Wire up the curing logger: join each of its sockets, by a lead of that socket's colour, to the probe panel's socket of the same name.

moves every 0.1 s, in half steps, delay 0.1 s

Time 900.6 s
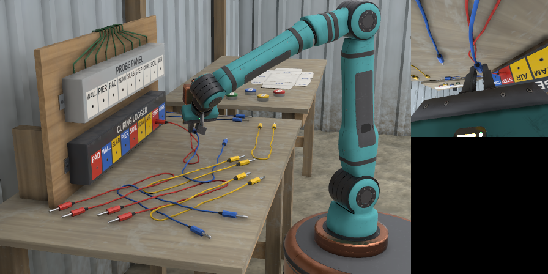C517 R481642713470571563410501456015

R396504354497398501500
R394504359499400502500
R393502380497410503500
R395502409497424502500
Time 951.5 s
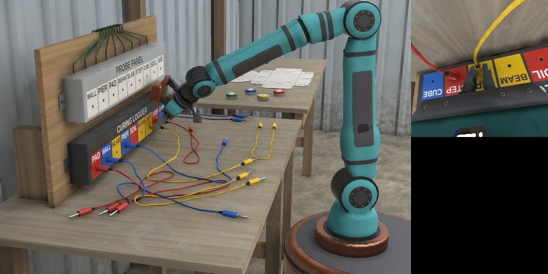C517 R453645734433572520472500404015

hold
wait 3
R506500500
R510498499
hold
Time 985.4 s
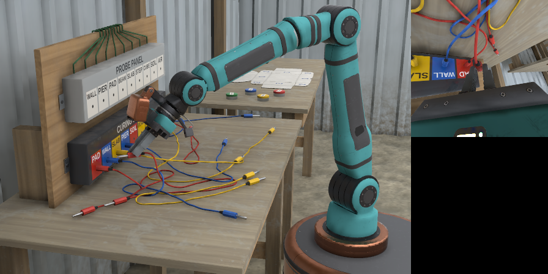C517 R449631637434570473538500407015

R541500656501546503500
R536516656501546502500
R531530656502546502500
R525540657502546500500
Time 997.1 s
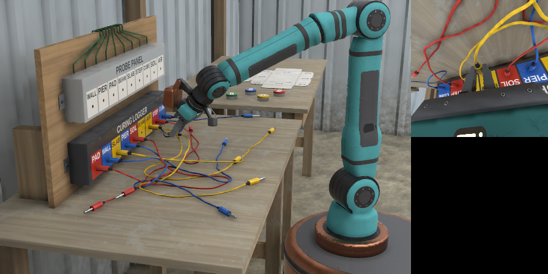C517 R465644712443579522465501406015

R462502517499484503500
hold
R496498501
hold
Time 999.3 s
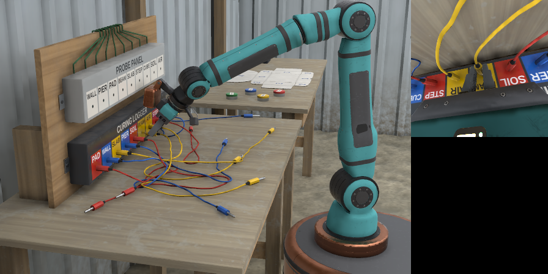C517 R450645717437576517473500404015

R489494505503500512500
R485494506
R485496506502500508500
R483498507
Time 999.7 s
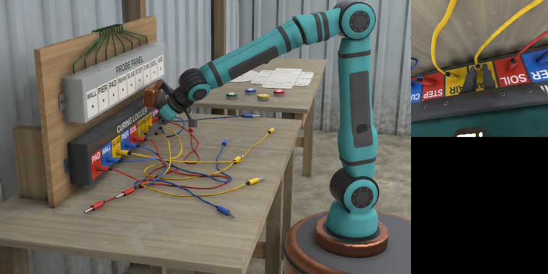C517 R449645717435573518473500404015

R483498507
R481498507
R481498507
R481498507
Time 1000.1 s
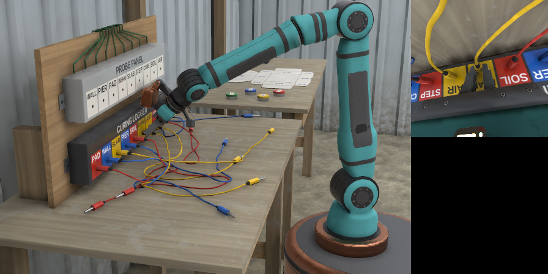C517 R447645718434573518474500404015

R481498507
R481500507
R501498502501500502500
hold
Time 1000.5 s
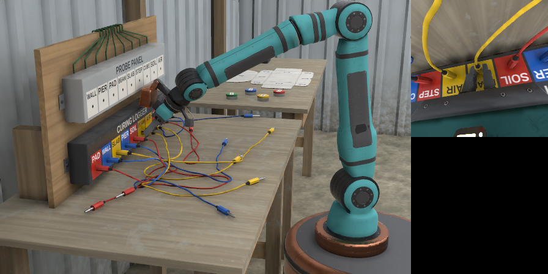C517 R447645718435574518474501404015

R502498501501500504500
R501498502
hold
hold
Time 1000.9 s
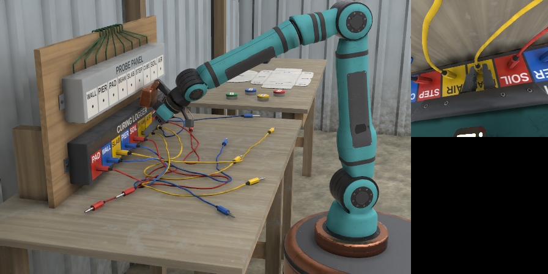C517 R447645718434573518474501404015

R502498501501500504500
R504498501
hold
hold
R502496501
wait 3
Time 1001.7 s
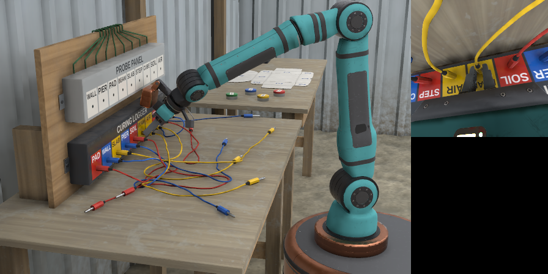C517 R447645718433572518474500403015

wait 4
R502498501500500500540
R502498501500500500540
R502498499500500500540
R500498500500500500540
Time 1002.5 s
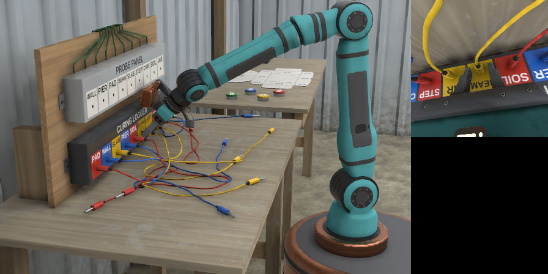C517 R447645718433572518474500403059

R500498500500500500523
hold
hold
R512486497
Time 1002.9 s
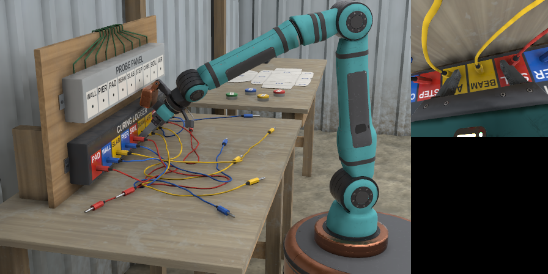C517 R447645718433572518474500403090

R523468494501500502500
R544440486499500504500
R562418477500500506500
R580404466502500506500
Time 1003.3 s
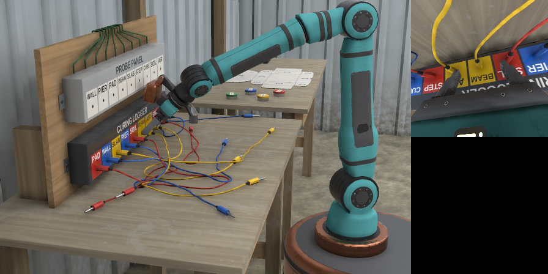C517 R453637716432571518474500403090

R592398457502500506500
R599398451502500506500
R600398448502500508500
R601402446502500508500
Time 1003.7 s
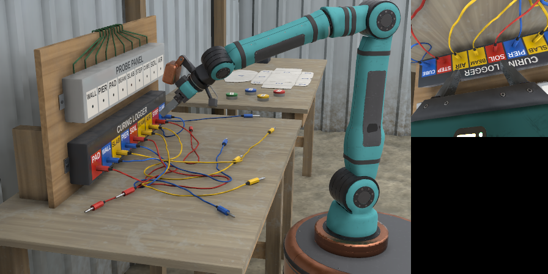C517 R469619707429568519474500404090

R601404444502500508500
R603404443502500508500
R602404441502498508500
R604406441502498508500
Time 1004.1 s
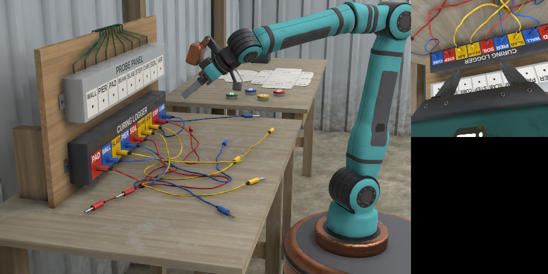C517 R487602697426564521474500404090

R604406441502498508500
R599412443500500508500
R588418448500500508500
R570436459502500506500
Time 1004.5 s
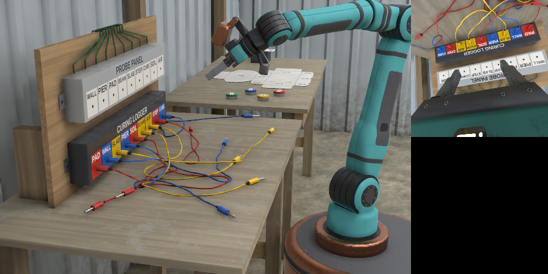C517 R503588688423560521474500403090

R552452470501500504500
R532470481501500504500
R518484489
hold
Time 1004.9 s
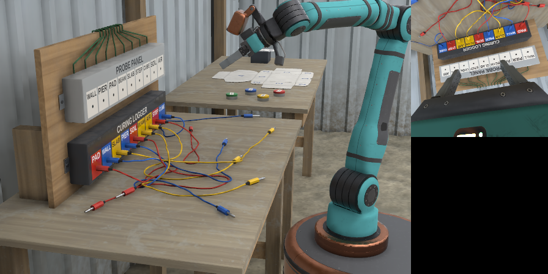C517 R512580683421557521474500403090

hold
hold
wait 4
R496512518499508498460
R490528542499518496460
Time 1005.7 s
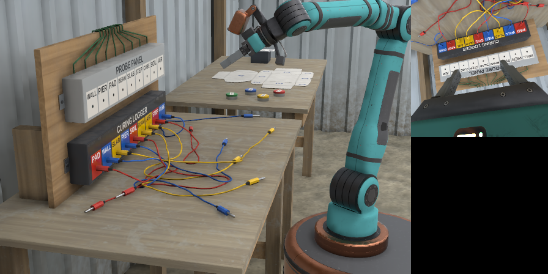C517 R512580683421557521474500403087

R479552574498530494462
R471570601498536494500
R465584621498540494500
R463590631498542494500
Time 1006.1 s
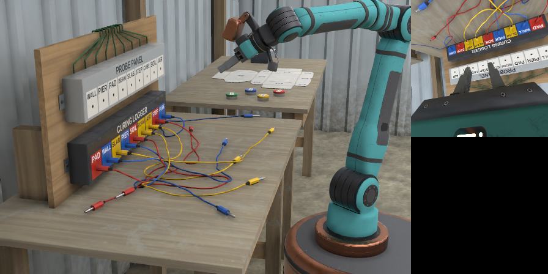C517 R507590696428560534458500409038

R462592633496542493500
R460594634496542493500
R461592635496542493500
R462592635496542495500
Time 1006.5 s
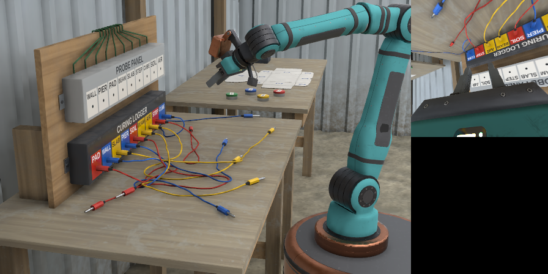C517 R501604716439564547439500421038

R463592634496542495500
R463594633496542496500
R460594633494542495500
R461592632494542495500
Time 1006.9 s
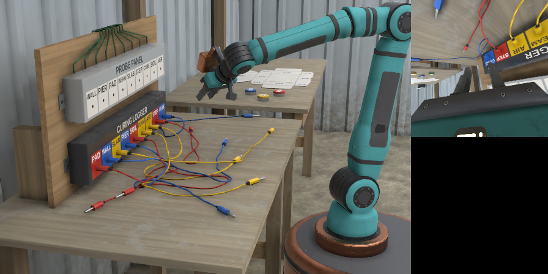C517 R493623743457568559419500441038

R466584622495540497500
R470574606497536498500
R479554581496530498500
R484538556496524498500
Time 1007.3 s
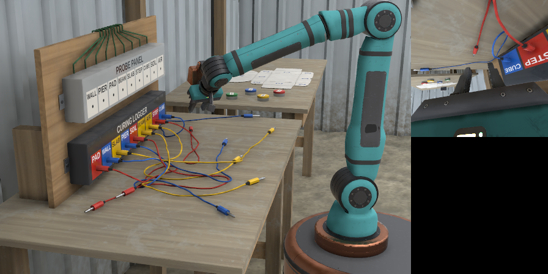C517 R487638764473571565408500462038

R492518531498516499500
hold
hold
hold
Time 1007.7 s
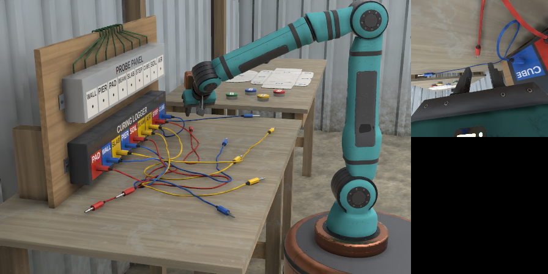C517 R485642769480572566404500471038

hold
R495522517
R489546534
R485574548
R485580548
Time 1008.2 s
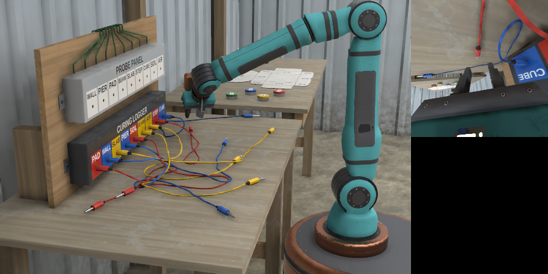C517 R484647773480572566404500471038

R491570537
R495552524
R500528508
hold
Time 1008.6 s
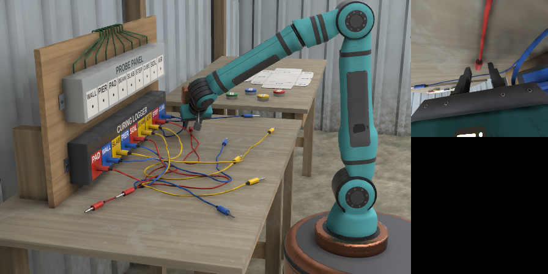C517 R482659779480572566404500470038

hold
hold
hold
R502500501500500500469
hold
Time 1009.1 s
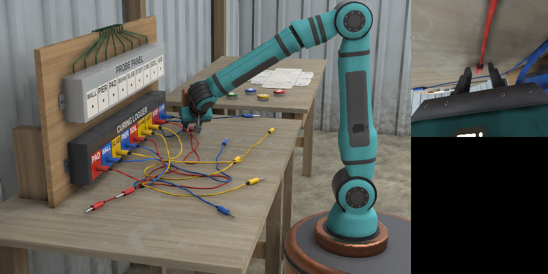C517 R482660779479572567404500471038

hold
hold
R500496500
R501476498498498499500
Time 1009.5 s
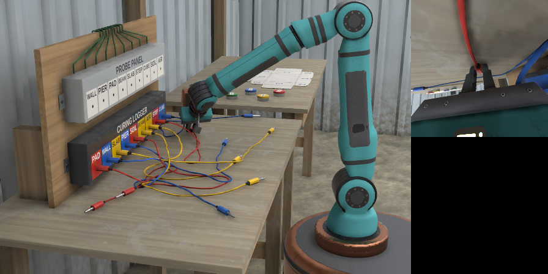C517 R482660779479572567404500470015

R501450496498492499500
R502412488498484499500
R499382479498478499500
R494362462498470499500
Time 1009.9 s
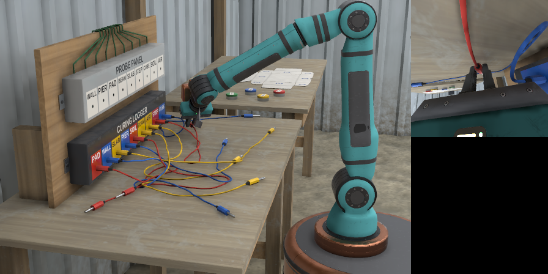C517 R482653779477572565406500467015

R492356450498464499500
R489358432498458499500
R486366416497454501500
R480384394497452501500
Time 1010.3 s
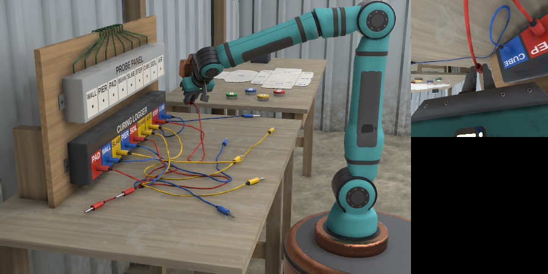C517 R480629770465573558415501448015

R477404378499450502500
R473426360502450501500
R472442351500448503500
R467454345501448504500
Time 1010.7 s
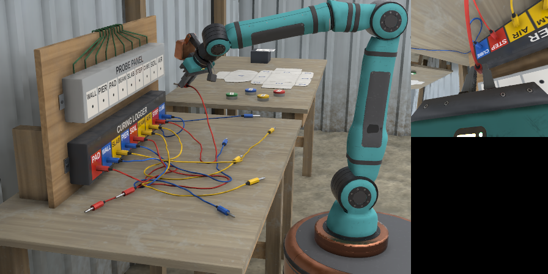C517 R475609747448573544436501423015

R462458348501448504500
R451464363500452504500
R442470388499458503500
R440482428499468503500
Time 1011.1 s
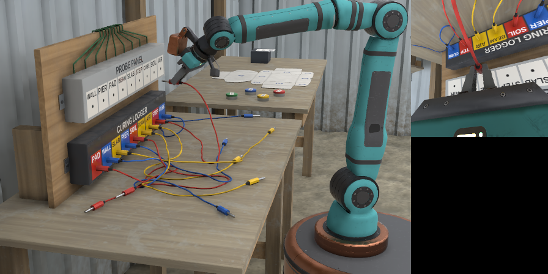C517 R468602721436572527462501407015

R449490466499480503500
R465496490499490503500
R484498501
hold
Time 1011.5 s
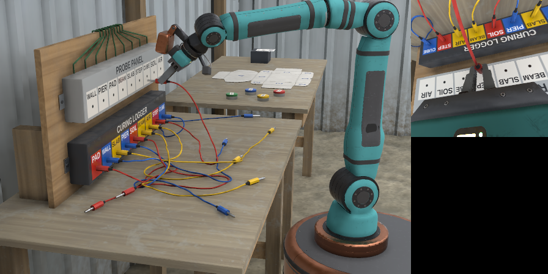C517 R460600714432571519474500404015

hold
hold
R500498500
R494498502499502498500
R491498505
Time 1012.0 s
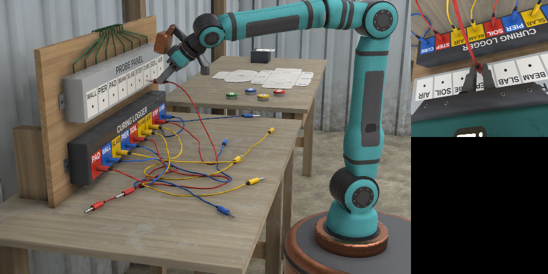C517 R459600714432571518474500403015

R489498505499502498500
R489498505
R490498503
R488498503
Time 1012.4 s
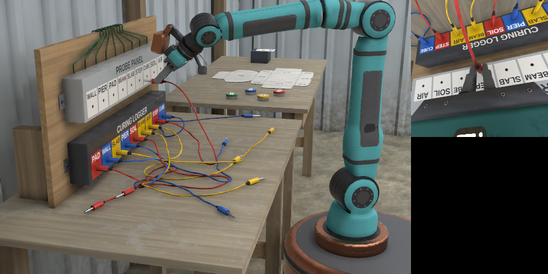C517 R457600715433572519473500404015

R490498503
R489498505
R491498505
R489496505
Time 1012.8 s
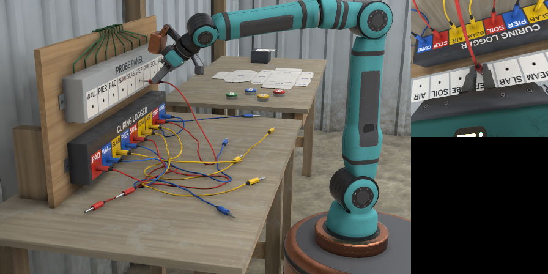C517 R455601716433572519473500404015

R490496503
R488496503
R488498503
R489498505
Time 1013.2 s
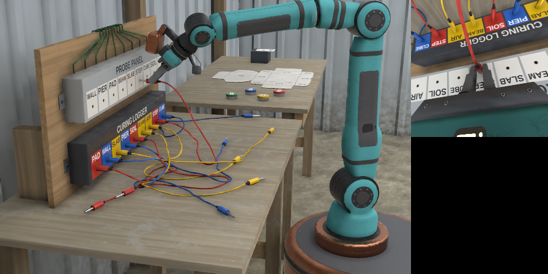C517 R452600716433572519473500404015

R489498505
R489498505
R487500506
R487500506
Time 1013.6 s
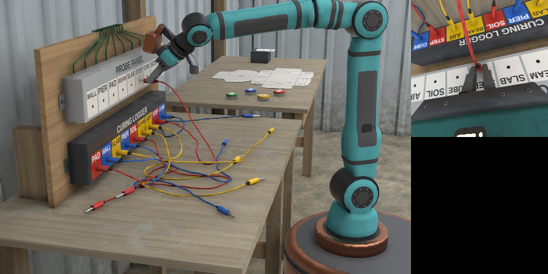C517 R450600717433572519473500404015

R487500506
R485500506
R483500507
R481502507
